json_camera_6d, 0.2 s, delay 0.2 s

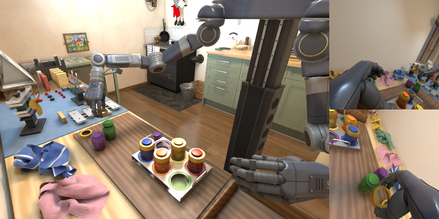R -297 10 810, 0 87 49, 1 49 -87, 50, tips 15 14 124, 24 79 125, 5 79 125, -10 41 57, -22 41 52. L 188 117 389, -59 1 81, 81 4 59, 76, tips 15 -1 124, 21 -92 125, 4 -93 125, -12 -92 121, -27 -94 107. Base. Camera 524, 0 -88 -47
{"right": {"position": [-0.297, 0.010, 0.810], "rotation": [1.000, -0.003, 0.005, 0.006, 0.485, -0.874], "gripper": 0.050, "thumb": [0.015, 0.014, 0.124], "index": [0.024, 0.079, 0.125], "middle": [0.005, 0.079, 0.125], "ring": [-0.010, 0.041, 0.057], "little": [-0.022, 0.041, 0.052]}, "left": {"position": [0.188, 0.117, 0.389], "rotation": [0.027, -0.999, 0.029, 0.806, 0.039, 0.591], "gripper": 0.076, "thumb": [0.015, -0.001, 0.124], "index": [0.021, -0.092, 0.125], "middle": [0.004, -0.093, 0.125], "ring": [-0.012, -0.092, 0.121], "little": [-0.027, -0.094, 0.107]}, "base": [0.000, 0.000, 0.000]}

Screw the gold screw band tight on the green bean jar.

{"right": {"position": [-0.259, 0.025, 0.760], "rotation": [0.958, -0.134, 0.253, 0.283, 0.578, -0.766], "gripper": 0.035, "thumb": [0.018, 0.050, 0.115], "index": [0.022, 0.061, 0.122], "middle": [0.006, 0.060, 0.120], "ring": [-0.010, 0.042, 0.057], "little": [-0.022, 0.042, 0.051]}, "left": {"position": [0.188, 0.118, 0.388], "rotation": [0.028, -0.999, 0.028, 0.805, 0.039, 0.591], "gripper": 0.076, "thumb": [0.015, -0.002, 0.124], "index": [0.021, -0.092, 0.126], "middle": [0.004, -0.093, 0.125], "ring": [-0.012, -0.092, 0.121], "little": [-0.027, -0.094, 0.108]}, "base": [0.000, 0.000, 0.000]}
